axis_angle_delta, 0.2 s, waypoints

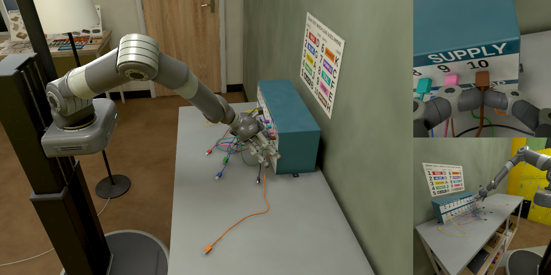R 758 56 153, 76 16 -63, -3 -96 -28, 0, tips 0 -11 157, 30 110 169, 0 10 161, -30 109 168. Base. Camera 510 -1015 893, 0 83 -55, 100 -4 -5

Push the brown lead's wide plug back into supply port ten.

position: 0.1 0.0 0.2; rotation: -0.41 -0.88 -0.24 0.5; thumb: 0.0 0.0 -0.1; index: 0.0 0.4 -0.3; middle: 0.0 -0.3 -0.2; ring: 0.0 0.4 -0.3
base: 0.0 0.0 0.0
